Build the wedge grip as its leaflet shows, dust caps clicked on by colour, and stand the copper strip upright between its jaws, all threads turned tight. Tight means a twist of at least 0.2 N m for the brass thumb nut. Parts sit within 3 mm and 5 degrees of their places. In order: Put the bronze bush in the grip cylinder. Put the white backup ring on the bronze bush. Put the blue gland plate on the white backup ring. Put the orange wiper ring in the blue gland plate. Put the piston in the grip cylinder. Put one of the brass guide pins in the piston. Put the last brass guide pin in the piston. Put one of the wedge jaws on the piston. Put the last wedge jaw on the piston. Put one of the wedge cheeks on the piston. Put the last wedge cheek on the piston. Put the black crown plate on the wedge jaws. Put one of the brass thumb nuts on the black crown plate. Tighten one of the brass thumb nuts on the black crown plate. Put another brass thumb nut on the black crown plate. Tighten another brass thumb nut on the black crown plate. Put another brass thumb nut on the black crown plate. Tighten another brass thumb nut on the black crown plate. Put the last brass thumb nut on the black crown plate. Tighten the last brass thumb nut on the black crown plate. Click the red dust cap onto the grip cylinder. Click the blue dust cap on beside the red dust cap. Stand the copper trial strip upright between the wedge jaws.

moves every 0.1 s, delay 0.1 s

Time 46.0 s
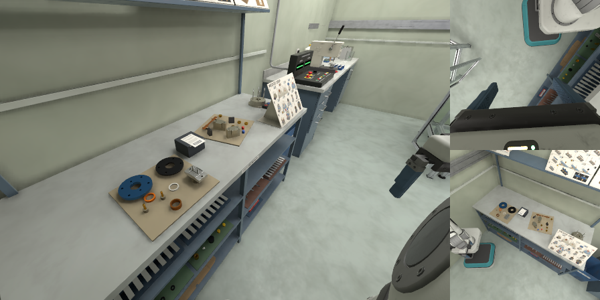C536 R601572311500600501400500509110e530520253 E505536

hold
R500498500
R500494500e500495500
R500489500e500488500
R500484500e500482500
R500479500e500479500
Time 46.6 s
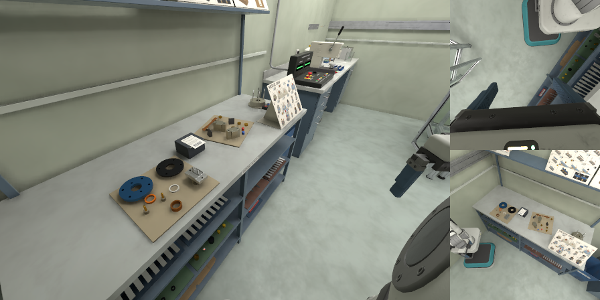C536 R601572311500600501400500509110e530521253 E505536

R500474500e500478500
R500473500e500478500
R500476500e500478500
R500477500e500478500
R500478500e500478500
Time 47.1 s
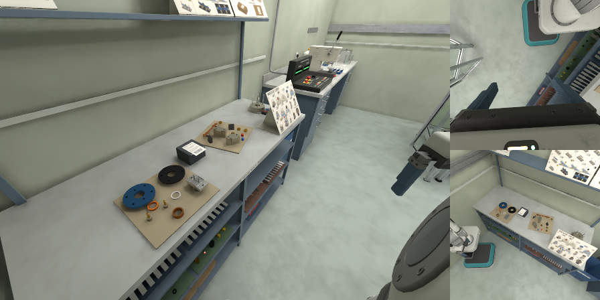C536 R601570311500600501400500509110e530521253 E505536

R500479500e500478500
R500479500e500478500
R500478500e500478500
R500477500e500478500
R500478500e500478500
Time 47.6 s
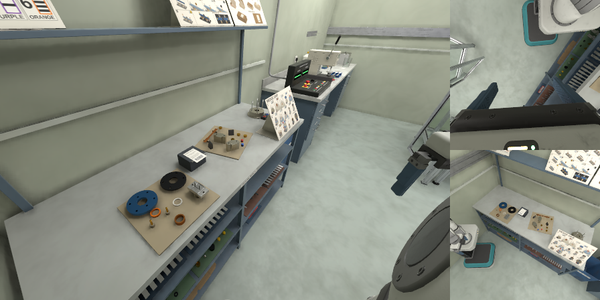C536 R601570311500600501400500509110e530521253 E505536

R500478500e500478500
R500479500e500478500
R500478500e500478500
R500478500e500478500
R500478500e500478500
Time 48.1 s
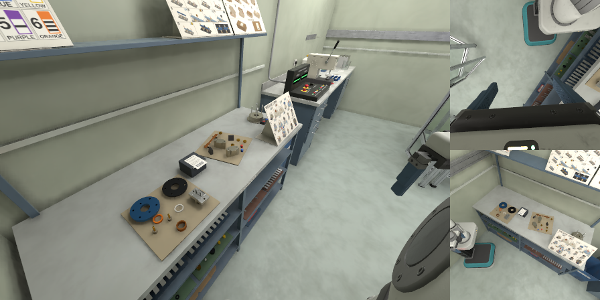C536 R601570311500600501400500509110e530521253 E505536

R500479500e500478500
R500479500e500478500
R500482500e500478500
R500487500e500481500
R500492500e500489500
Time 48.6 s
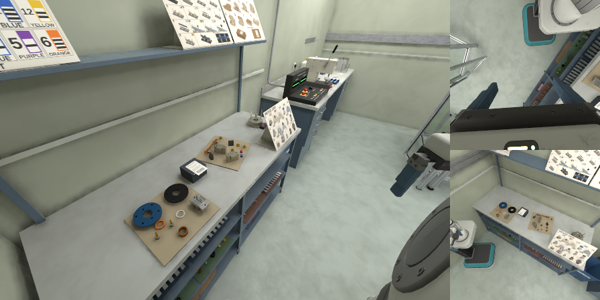C536 R601571311500600501400500509110e530521253 E505536

R500497500
hold
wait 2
B502500500
B509500500
B519500500
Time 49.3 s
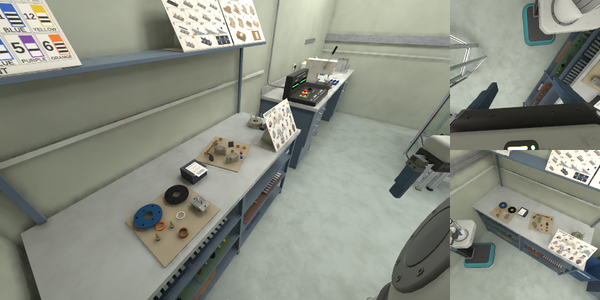C536 R601572311500600501400500509110e530520253 E505536

B528500500
B536500500
B543500500
B547500500
B549500500
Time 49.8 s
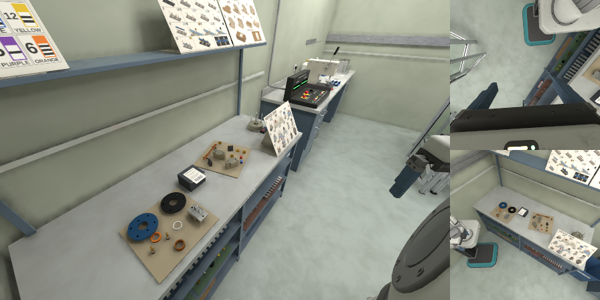C536 R601572311500600501400500509110e530520256 E505536

B547500500
B543500500
B536500500
B528500500
B518500500
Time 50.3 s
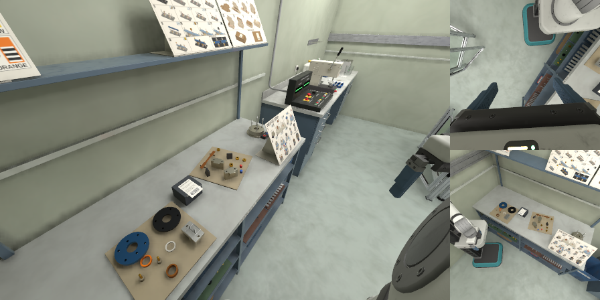C536 R601572311500600500400500509110e530520253 E505536

hold
B501500503
B500500507
B500500513
B499500520
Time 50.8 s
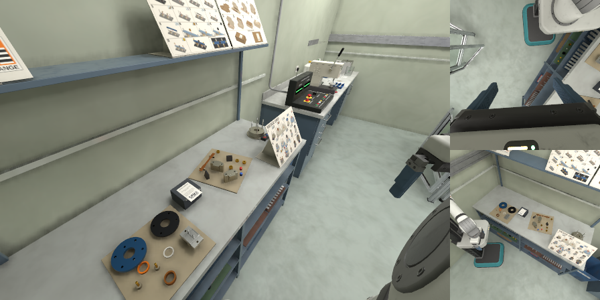C536 R601572311500600501400500509110e530520253 E505536

B499500526
B500500532
B500500537
R499500502 B499500543
B500500549
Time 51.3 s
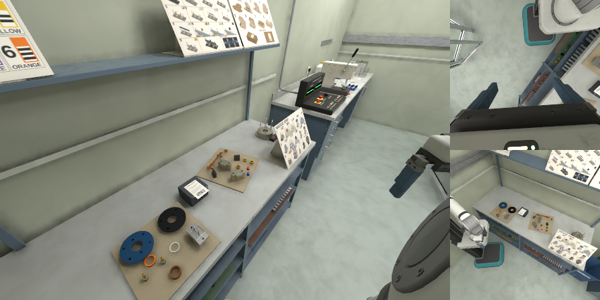C536 R601572311500600501400500509110e530520253 E505536

B500500555
B500500562
R500500501 B500499568
B501500574
B501500579
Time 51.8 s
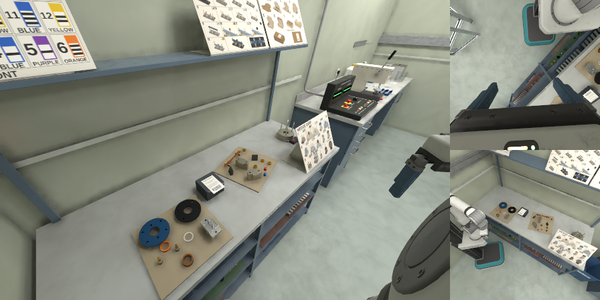C536 R601572311500600501400500509110e529520253 E505536

B500499585
B500499589
B501500592
B500499595
B498496597
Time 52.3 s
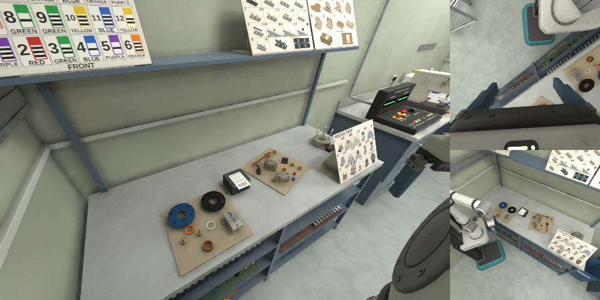C536 R601572312500600501400500509110e529520253 E505536

B500499599
B502501602
R494501507 B499497604
B498495606
B503501604
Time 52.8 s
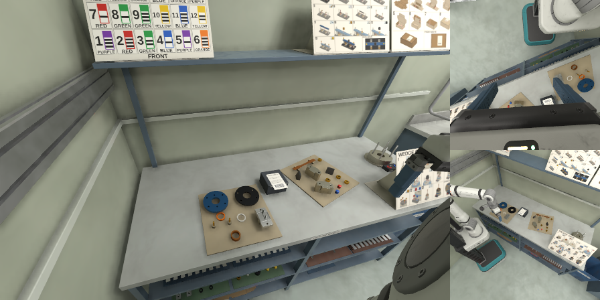C536 R601572311501600500400501509110e531520251 E505536

B502500609
B499493604
B501496607
B503501608
R489500511499499499500 B501496609
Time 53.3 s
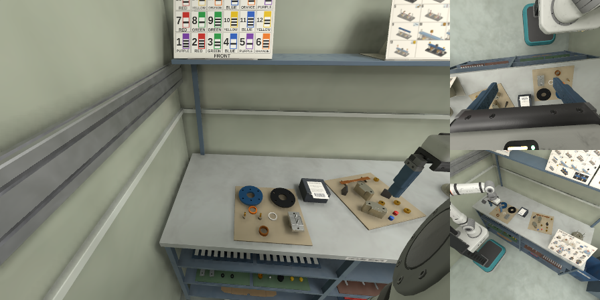C535 R600572312499600501400499509110e526520256 E505536

B499492609
B502497610
R495500506 B502499613
B498492607
B499493610
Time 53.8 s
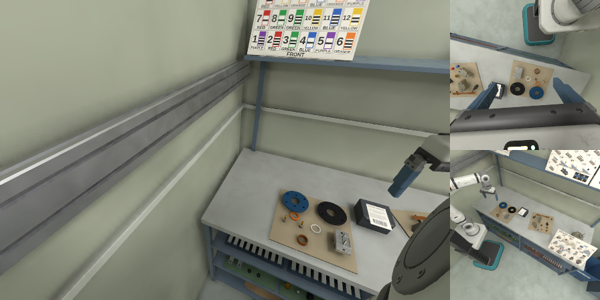C536 R601572311501600500400501508110e532519250 E505536

B502499606
B500496609
B497490603
B501495604
B502499605
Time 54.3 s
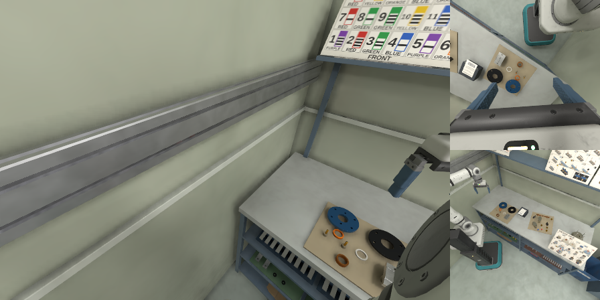C535 R600572312500600501400500508110e525520256 E505536

B500493602
B498490601
B501497595
B500496599
R493499506 B499491592
